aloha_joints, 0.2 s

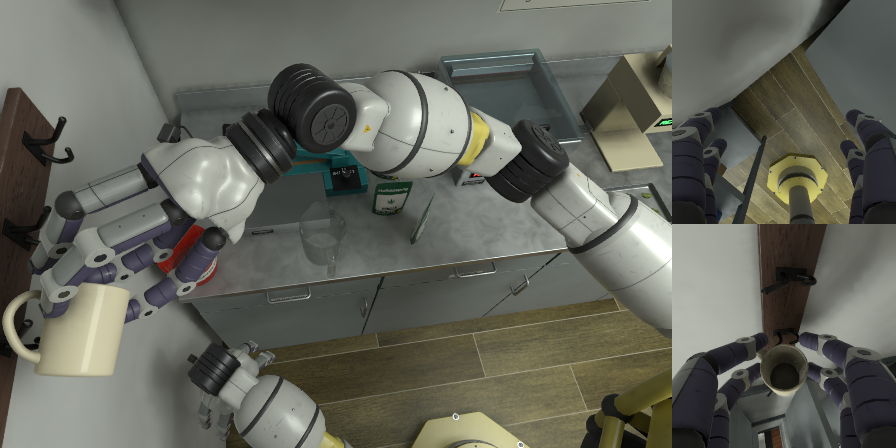R joints 104 12 -64 60 -72 50 -16, 924 147 1528, 40 88 -27, -13 -23 -96, 50, tips 29 -38 235, 29 38 235, -29 48 236, -29 -47 236. L joints 50 -19 7 55 -19 -105 95, 875 137 704, 0 0 -100, 0 -100 0, 202, tips 29 117 235, 29 -117 234, -29 -117 234, -29 117 234. Torso joints 611. Camera 602 166 2019, 19 -42 -89, -88 -48 4
[0.880, -0.337, 0.126, 0.967, -0.324, -1.840, 1.664, 1.00, 0.029, 0.117, 0.235, 0.029, -0.117, 0.234, -0.029, -0.117, 0.234, -0.029, 0.117, 0.234, 1.818, 0.214, -1.111, 1.041, -1.263, 0.871, -0.286, 0.25, 0.029, -0.038, 0.235, 0.029, 0.038, 0.235, -0.029, 0.048, 0.236, -0.029, -0.047, 0.236, 0.611]

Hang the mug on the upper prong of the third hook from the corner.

[0.879, -0.337, 0.126, 0.968, -0.324, -1.841, 1.663, 1.00, 0.029, 0.117, 0.235, 0.029, -0.117, 0.234, -0.029, -0.117, 0.234, -0.029, 0.117, 0.234, 1.794, 0.218, -1.116, 1.065, -1.282, 0.826, -0.288, 0.25, 0.029, -0.038, 0.235, 0.029, 0.038, 0.235, -0.029, -0.008, 0.215, -0.029, 0.008, 0.215, 0.612]
